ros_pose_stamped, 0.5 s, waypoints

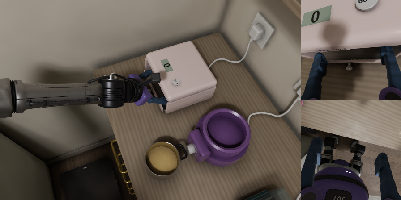R 444 19 203, 0 0 -100, 0 -100 0, 100. L 573 644 47, 73 23 -65, 19 -97 -14, 100. Camera 393 274 698, 19 45 -87, 93 -38 1
right_pose: {position: {x: 0.4445, y: 0.0192, z: 0.2034}, orientation: {x: -1.000, y: 0.000, z: 0.001, w: 0.000}}
right_gripper: {position: 0.1000}
left_pose: {position: {x: 0.5734, y: 0.6439, z: 0.0473}, orientation: {x: -0.905, y: -0.057, z: -0.408, w: 0.102}}
left_gripper: {position: 0.0995}

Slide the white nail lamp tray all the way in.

right_pose: {position: {x: 0.4444, y: 0.0193, z: 0.2029}, orientation: {x: -1.000, y: 0.000, z: 0.000, w: 0.000}}
left_pose: {position: {x: 0.5042, y: 0.6419, z: 0.0936}, orientation: {x: -0.905, y: -0.056, z: -0.409, w: 0.103}}
left_gripper: {position: 0.1000}
